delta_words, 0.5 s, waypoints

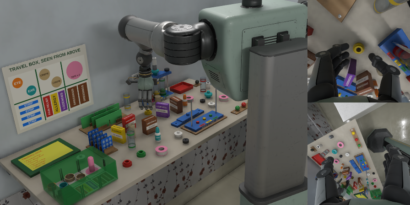R 412 549 1688, -1 100 0, 38 0 -92, 126, tips 0 -75 145, 23 74 147, 0 74 147, -23 74 147. L -82 799 1697, -1 100 -1, 17 1 99, 49, tips 0 34 145, 23 -32 147, 0 -32 147, -23 -32 147. Base. Camera 1759, -3 42 91, 100 6 0

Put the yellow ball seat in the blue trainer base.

R right 0 L right 1 down 38 tipaway 0 open 1t500500500i500500500m500500500r500500500 B500500500
